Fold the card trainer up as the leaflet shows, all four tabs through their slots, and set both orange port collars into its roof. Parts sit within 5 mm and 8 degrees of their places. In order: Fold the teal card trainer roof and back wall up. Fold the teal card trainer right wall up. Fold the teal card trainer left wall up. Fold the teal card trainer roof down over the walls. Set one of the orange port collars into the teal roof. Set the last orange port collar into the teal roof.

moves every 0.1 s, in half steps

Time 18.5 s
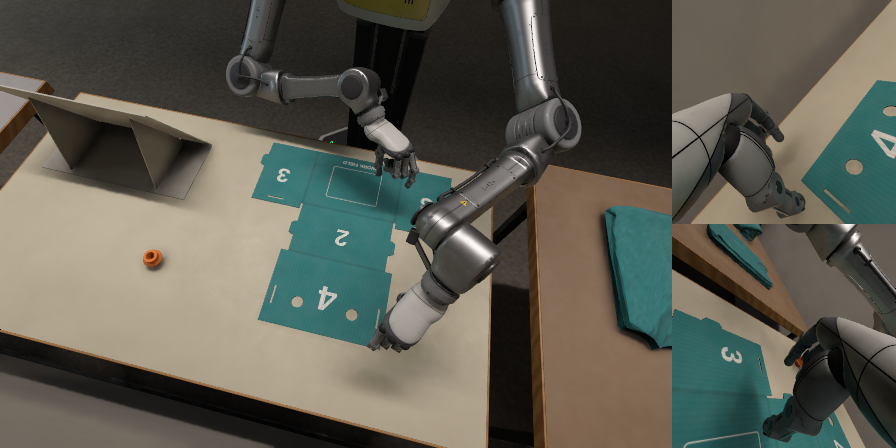C563 R540679373508593465570469436045t512507633i516590631m507547581r489544572e445666446 L529675282488599501561506579045t512493633i516410631m507453581r489456571e605629371

R497536501t502510492i500491491 L496532498502500492500t502490492i500509491
R497538501t502509490i500496495 L495532497502500492500t503490490i500504495
R498538504t501504495i500497497 L495532497502500492500t501496495i500503497
R498536504t501503496 L494534499502500492500t501498497
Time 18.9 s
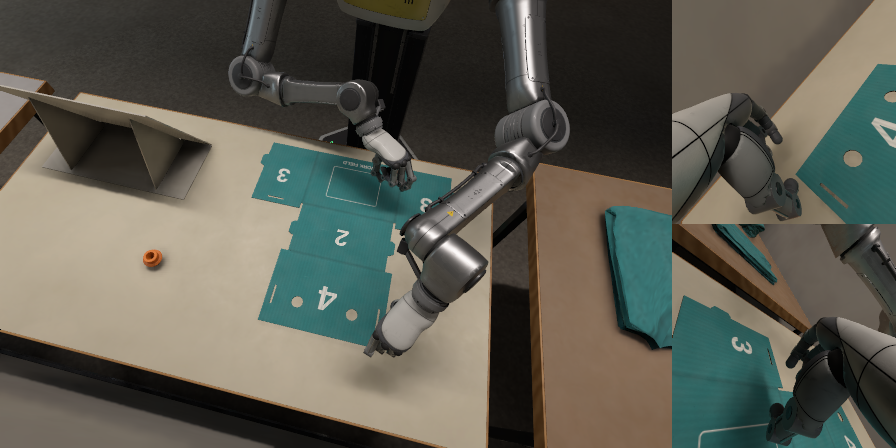C563 R540686373508593464570469436032t514517624i516583624m507547581r489544572e445669450 L529681281493600503561502579031t514482624i517417624m507453581r489456571e600630370

R497536501 L496532498502500492500t500499498
R497534501t500502499 L496532498502500492500t501498499
R497530501t500502503i501495500m500500499r500500499 L496532498502498492500t500497502i501504499m500500499r500500499
R499522502t500501500i500499500m500500499 L494532499502500492500t500499500i500501500r501500500
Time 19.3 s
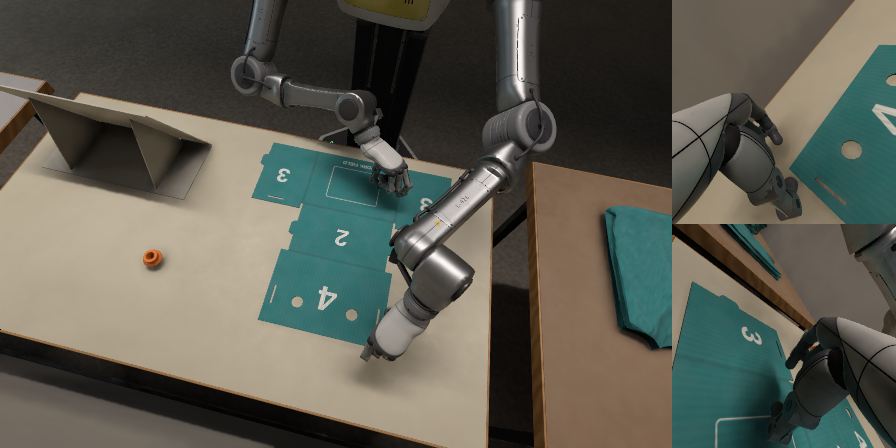C563 R540694373508593464570469436028t514519624i517579623m507547580r489544571e446671454 L528689280499600505561496579027t514480624i517420623m507453580r489456571e594630370

R499516502t500502499i500498500 L496532498502500492500t500499499i500499500
R499514502t500500498i499503500m500500501 L496530498501500494500
R499514502i500502500r500500501 L496524498501498494500r499500500
R499514502 L497518501r499500500
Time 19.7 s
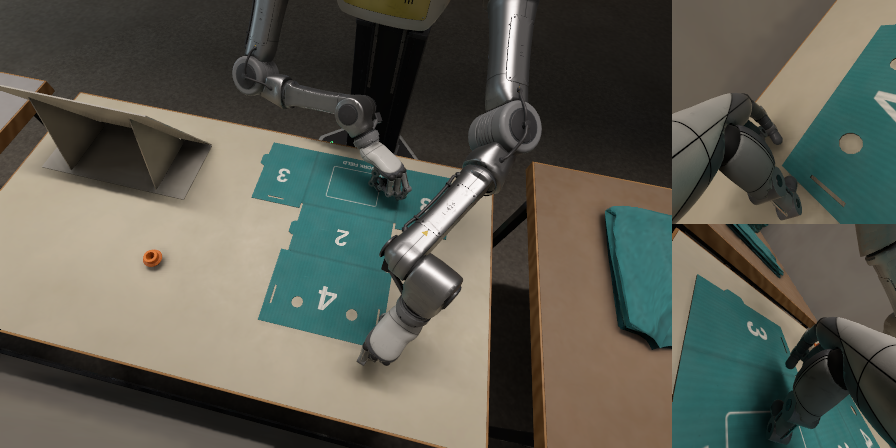C563 R540697373508593465570469436028t515520622i517581623m507547580r489544571e447672455 L528695279503600507561493579028t515480622i517418623m507453580r490456571e586630370

R499514502 L498512504500500496500
R501514503e499500502
R501516503e501502503 L498498504
R501516503t500500501e502504505
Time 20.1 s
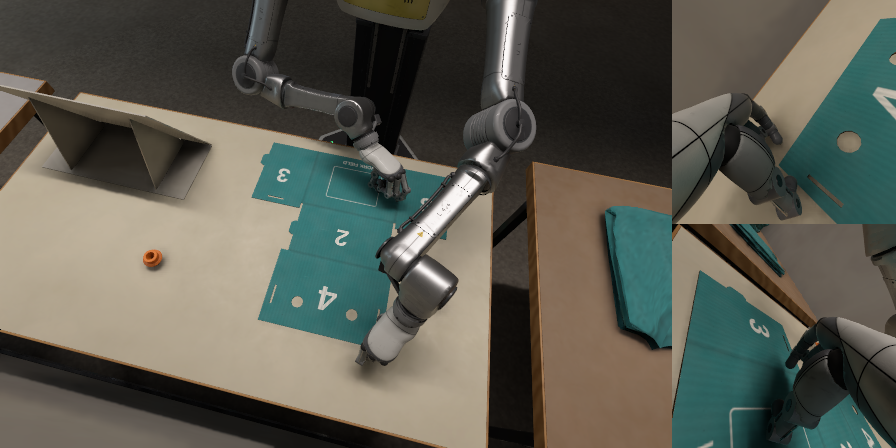C563 R539698373508593464571469436028t515521620i517582623m507547581r489544572e447672455 L527697279505600507561491579028t515480622i517418623m507453580r489457571e584630370

Re502504505
Rt500499502 L502498501
Rt500498503
R501514503499502497500 L501500503
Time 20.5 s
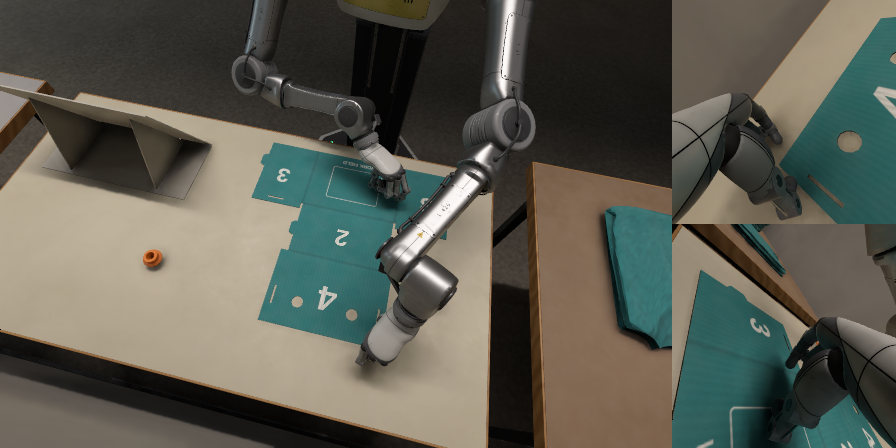C563 R539698373508593465571470436027t515521621i517582623m507547581r489544572e446672455 L527697279505600507561491579028t515480622i517418623m507453580r489457571e583630370

R501520503 L503508504
R502524501t499497503 L503516506
L505516512
Rt499496504 L505510516
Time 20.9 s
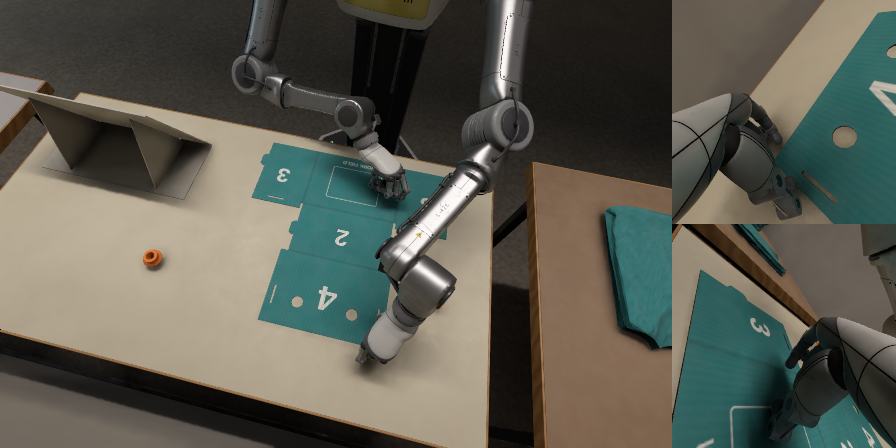C563 R539698373507593465571470436026t515522621i517582623m507547581r489544572e446672455 L528700280505600507561492579028t515480622i517418623m507453580r489457571e584631371

L508504520
Rt499495504 L508500523
Rt499495504 L507494517500500500500
L503488511499500502500i501505500
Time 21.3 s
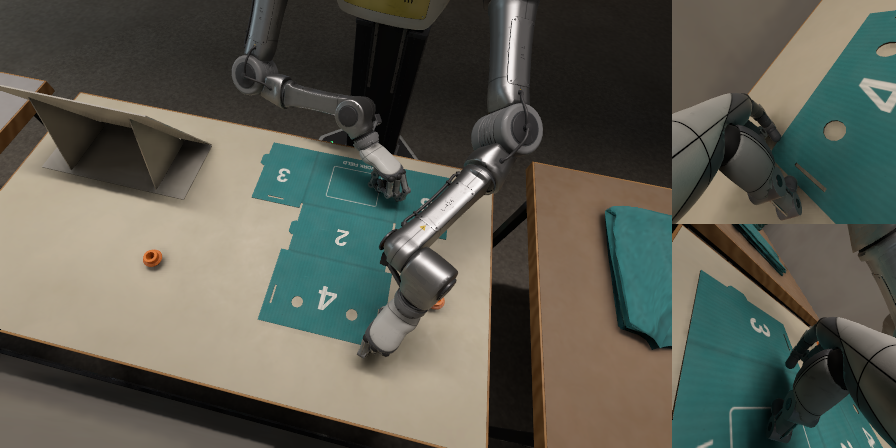C563 R539698373507594465571471436027t515521621i517582623m507547581r489544572e446672454 L529699283505600506560492579031t515480622i515412624m507453580r489457571e590634372

Rt499495504 L502480508497500501500i501508499
Rt499494504 L502474510496502500500i501510498
L503466511495502502500i502512498
R502526501 L502460513492502502500i502513498e534496500
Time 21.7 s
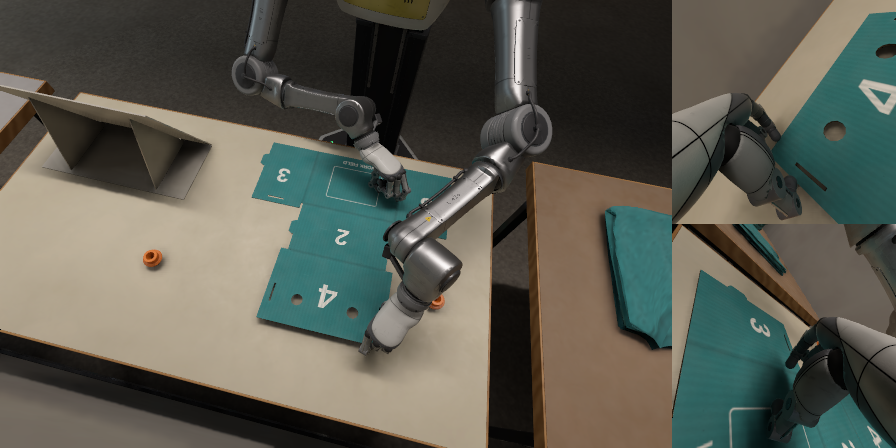C563 R540698373507594465571471436027t515521622i517582623m507547581r489544572e447672454 L529693284504600502560496580031t515480622i515411625m507453580r489457571e595635372

L504454518492500502500i502515497e540496501
Rt499494504 L506450523492500502500i503516497
L506446531490502502500i503518496
Rt499493504 L507442538489502503500i503519495
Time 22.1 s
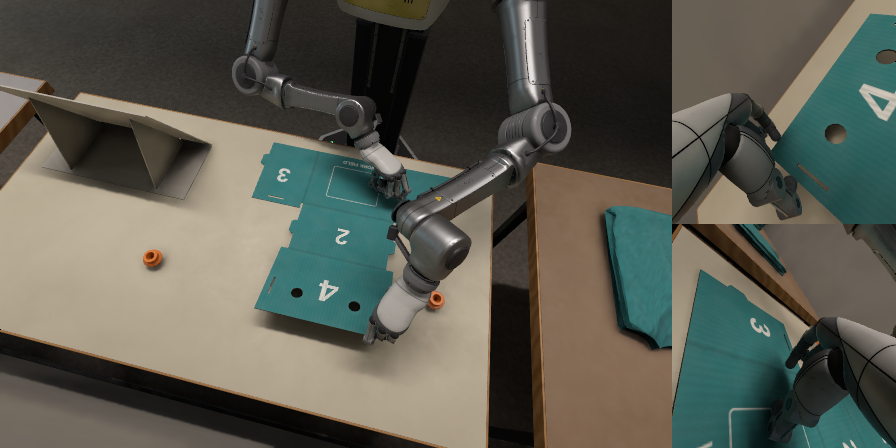C563 R540698373507594466571471436027t515521622i517582623m507547581r489544572e447672454 L530682287502600493560504580032t515480622i515411625m507453580r489457571e604634373

L510440546495502502500i503521495
L511440551i503521494
L513444557i503520495
L513456557i503519495
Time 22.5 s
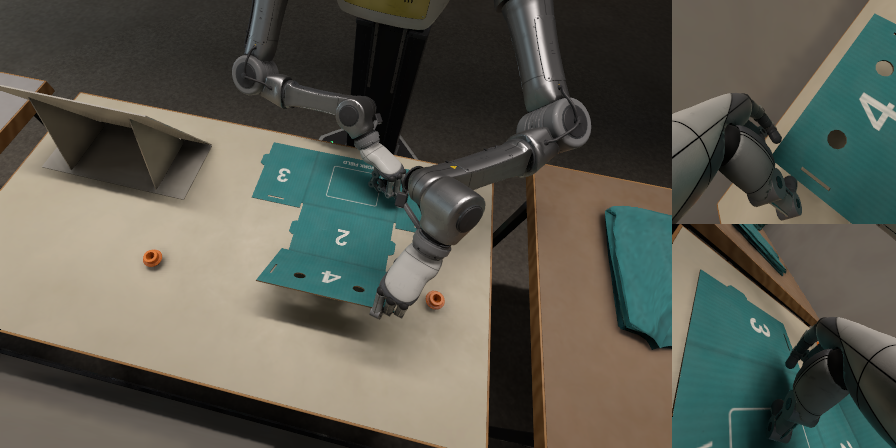C563 R540698373507594465571471436027t515521622i517582623m507547581r489544572e447672454 L531668296501599490560508580029t515480622i516417622m507453580r489457571e614633375

L510478541504502497500i503518496
Rt499492503 Li503517496
Li502514497
Li502513498
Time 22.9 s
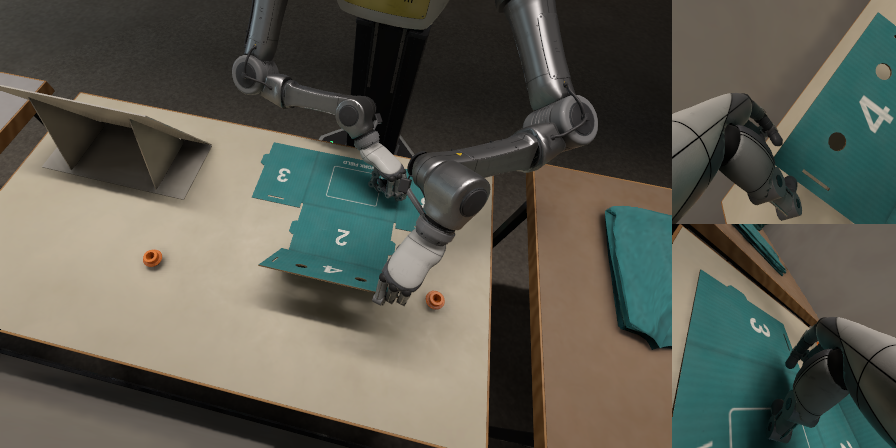C563 R540698373507594465571471436027t515521622i517582623m507547581r489544572e447672454 L532665299501599490560508580026t515480622i517423621m507453580r489457571e617632375

L508516502505502498500i502511499
Rt498492503 L517516482514502508500i501510500
L529518459525502518500i501510500
Rt498491503 L534522450528502524500i501508500
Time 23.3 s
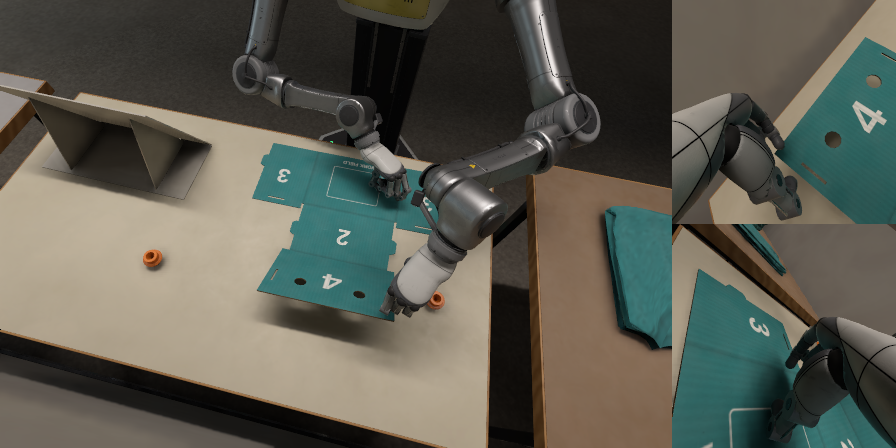C563 R540698373507594465571471436027t515521622i517582623m507547581r489544572e447672454 L534666296495600498561504579023t515480622i518428622m507453580r489457571e617631375

L530524452528502524500i500498501
L525536461529502522500i498490502
L521548468530500520500i498489502
L522558471530500520500
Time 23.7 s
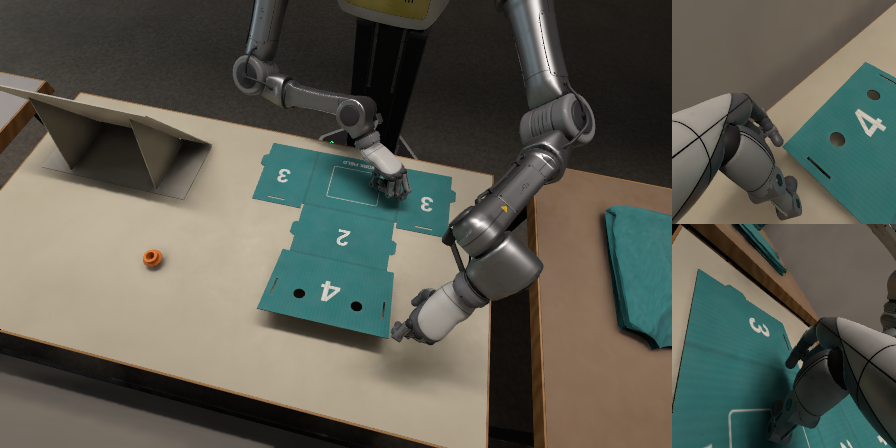C563 R540698373507594465571471436028t515520622i517582623m507547581r489544572e447672454 L539674288479596519561498579026t515480622i517422623m507453580r489457571e612629372

L521564477529500518500
L513578489520500513500i500499500
L500590504512500507500
L475576530509498500500
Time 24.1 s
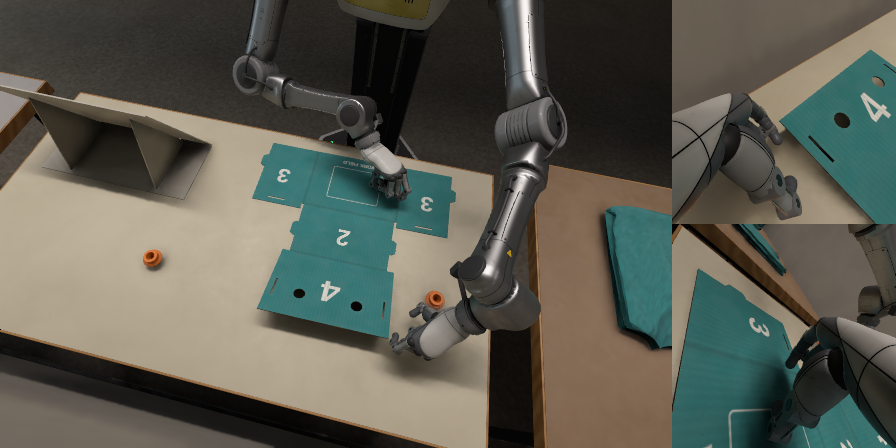C563 R540698373507594465571471435028t515520622i517582623m507547581r489544572e447672454 L541690286469588535563492578027t515480622i516419624m507453580r489457571e599629370

L457544552511498497500
L468516576519496494500e545536522
L487500593526494494500e566528524
L501494587528486494500
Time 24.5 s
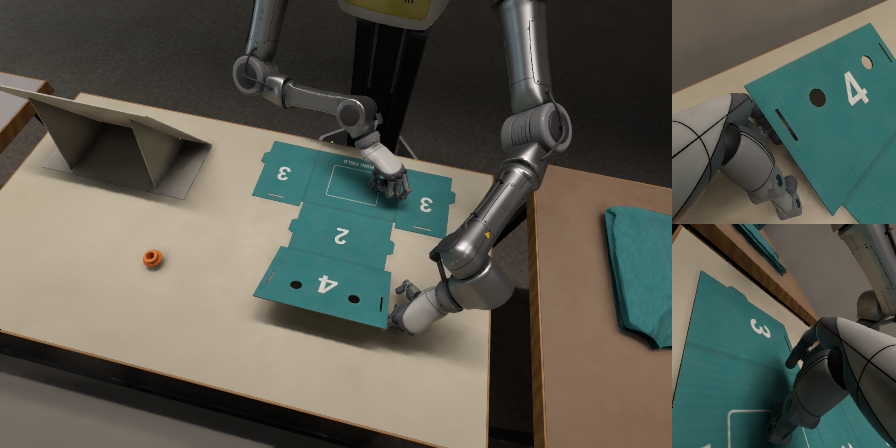C563 R540698373507594466571471435029t514519622i517582623m507547581r489544572e447672454 L536694302470584546558478578028t515480622i516418624m507453580r489457571e606636374

L500494572527478496500
L498498558525474495500
Rt499494504 L498496551521472495500
L499498545517472498500i500500499
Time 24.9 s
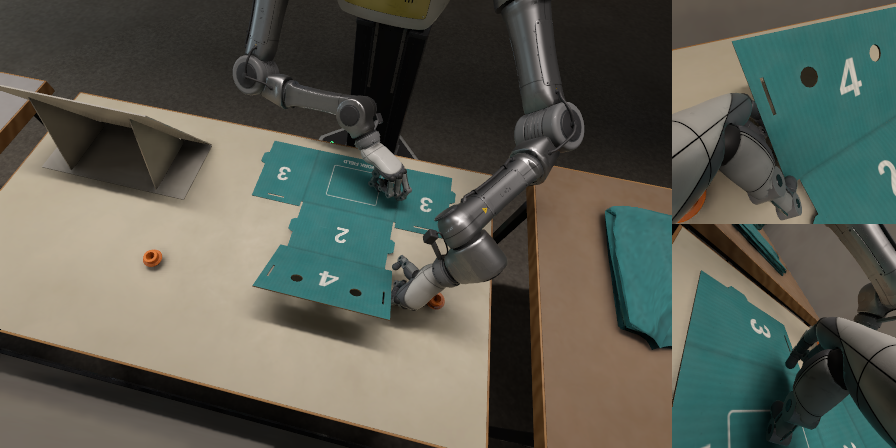C563 R540698373507594466571471435029t515519622i517582623m507547581r489544572e447672454 L535693315462576552541463584028t515480622i516418624m507453580r489457571e617640380

L501500541513474498500
L502500535510476498500
Rt499494503 L502502530510480498500i500501500
L501500519507488499500
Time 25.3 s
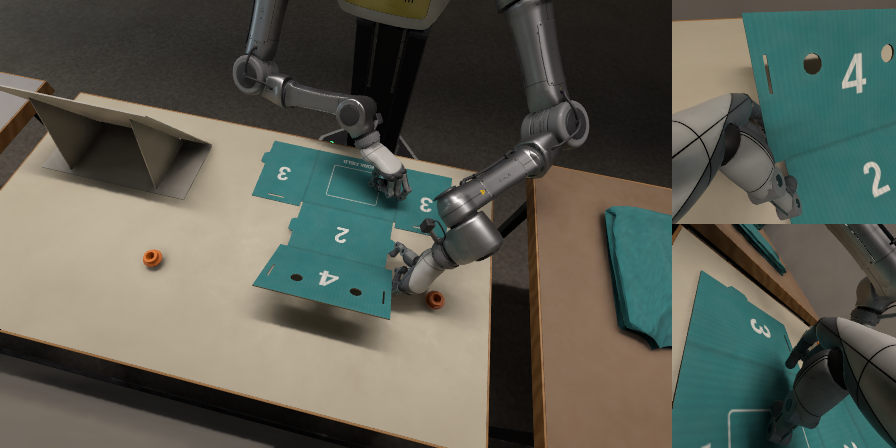C563 R540698373507594466571471435029t515519622i517582623m507547581r489544572e447672454 L536693321454573551526457586028t515480622i516418623m507453580r489457571e624644385

hold
Rt499495504 L499500502500500500500
Li500502500
L497498501t500499500i500501500
L495488504498500504500t501496500i500500501
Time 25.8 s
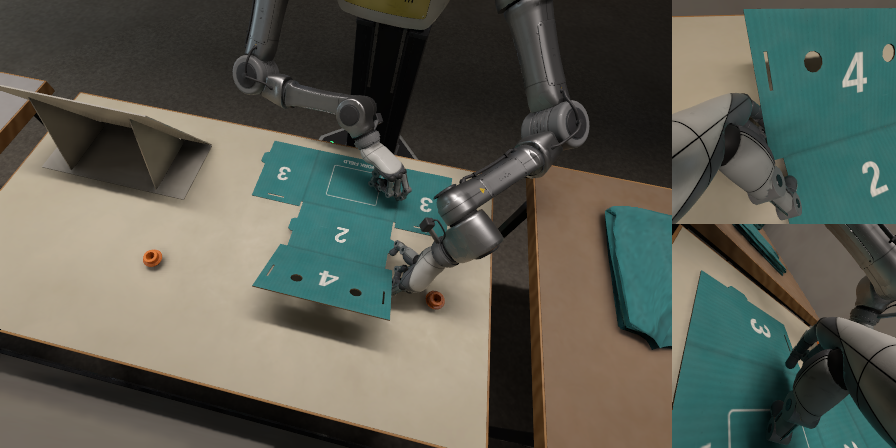C563 R540698373507594466571471435029t515520622i517582623m507547581r489544572e447672454 L535693322453573551525456586028t515480622i516418623m507453580r489457571e624644385

L493478510495498504500
L494474511495498504500t501496500
L495474509496500507500t500496500
L495472509496500507500t500496500
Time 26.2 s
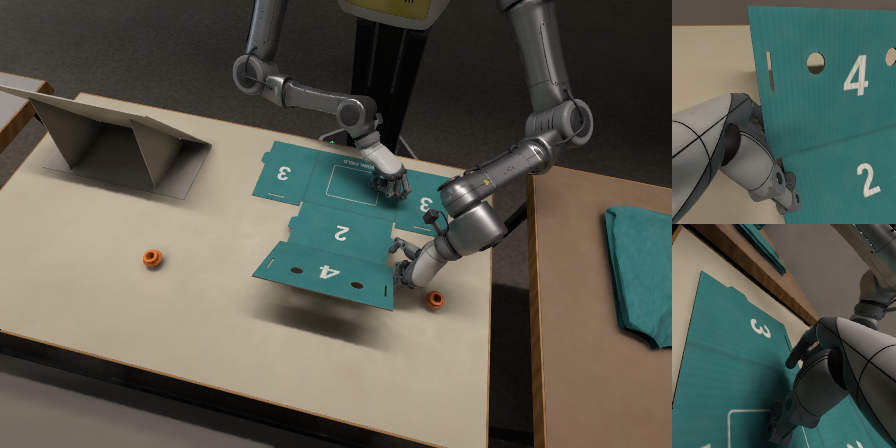C563 R540698373507594466571471435029t515519622i517582623m507547581r489544572e447672454 L535689323450572548525459588024t516475622i516416624m507453580r489457571e628644387

L497470510494500508500t500496500i500501500
Rt499496503 L498466512494500508500t500496500
L500464513494498511500t500496500
L500462518494498511500t500496500i500501500
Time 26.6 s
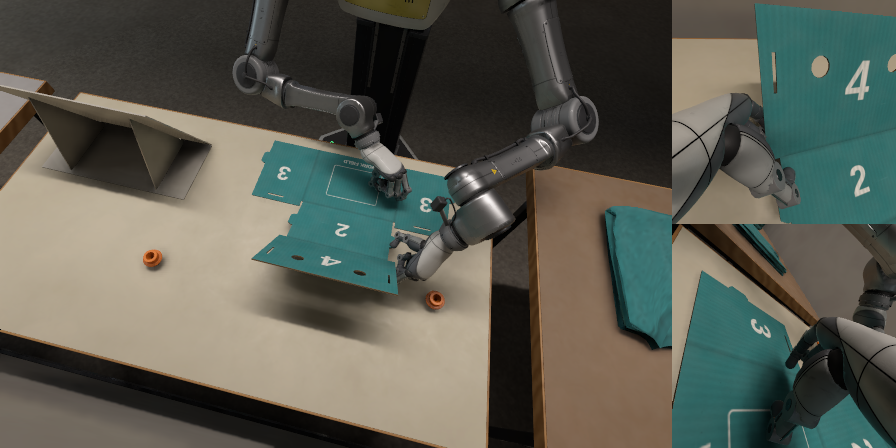C563 R540698373507594466571471435029t515519622i517582623m507547581r489544572e447672454 L535683324446571545526464589020t516471622i516416625m507453580r489457571e632645390

L500462521493498512500t500496500i500501500
L502458526492500511500t501496500
L504458531492500511500t501496500
L505458537492498514500t501496500i501501500
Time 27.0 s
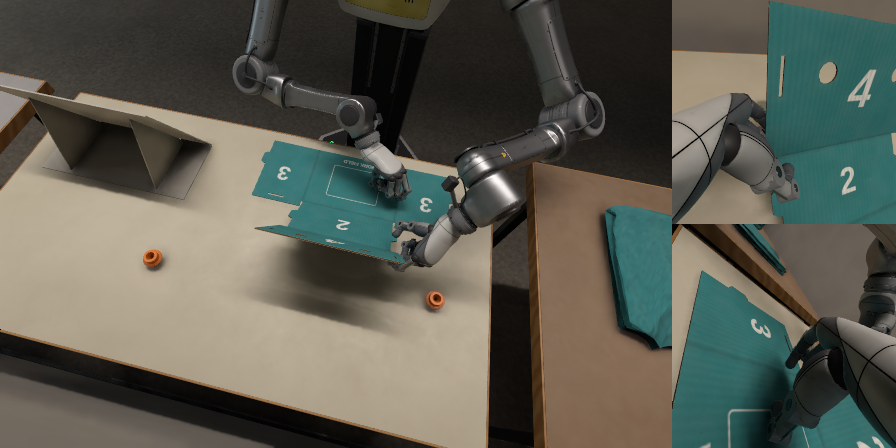C563 R540698373507594466571471435029t515519622i517582623m507547581r489544572e447672454 L536676329440569540527470592015t517466622i516415625m507453580r489457571e638645394

Rt499497503 L506460540492498516500t501496500
L506462544492498516500t501496500
L507466547492500516500t501496501i500502500
L508472549492500516500t501496501
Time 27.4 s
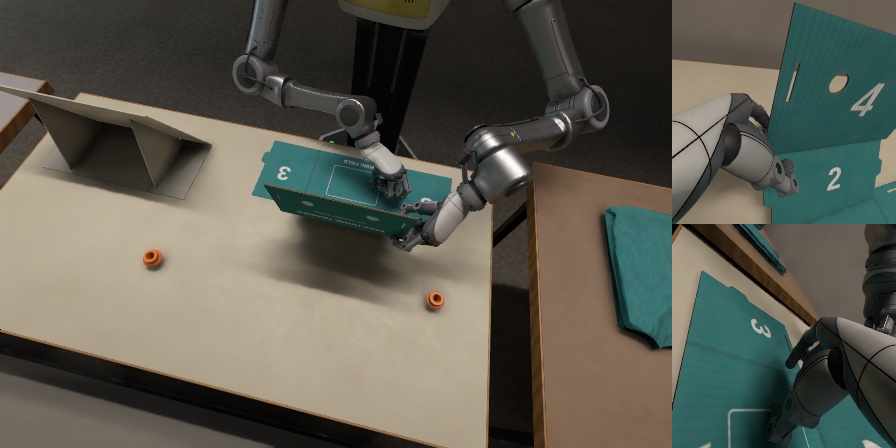C563 R540698373507594466571471435029t515519622i517582623m507547581r489544572e447672454 L538668337432565534527478594011t518461622i516413625m507454579r489457571e645648403

Rt499497504 L508476549492500514500t501495500
L508480554492500514500t500498499i501505500
L508484557492500516500t501492496i502513498m500499499r500500498
L508488557492500516500t501486493i503521495m500500497r500500497
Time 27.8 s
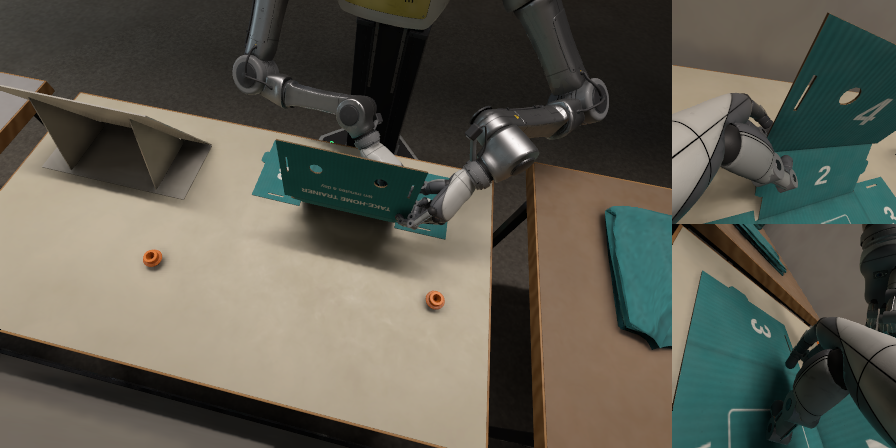C563 R540698373507594466571471435028t515520622i517582623m507547581r489544572e447672454 L540662348425559529527489596004t519455621i516416625m507453579r489456571e651652413

L509494555492502514500t502482490i504525492m500500496r500500497
Rt499497503 L508498545494502511500t501487493i503517494m500500497r500500497
L508502536495500509500t501485495i503517493m500500497r500500497
L505510525498500508500t501486496m500500497r500500497
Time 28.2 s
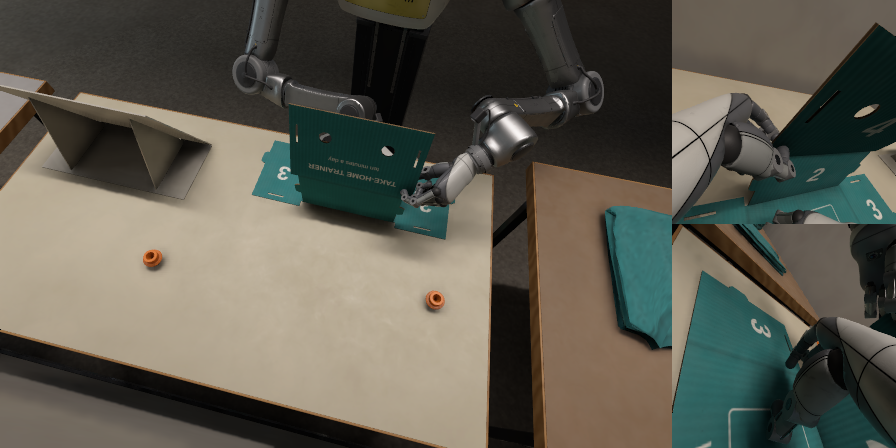C563 R540698373507594466571471435028t515520622i517582623m507547581r489544572e447672454 L542661357420555525528496596000t521445617i518428622m507453575r489456567e655655424

L502518517t501486495m500500497r500499497
L501520512502502501500t501487494i503518492m500500497r500499497
Lt501487493m500500497r500499497
Lt501486493i502517493m500500497r500499497
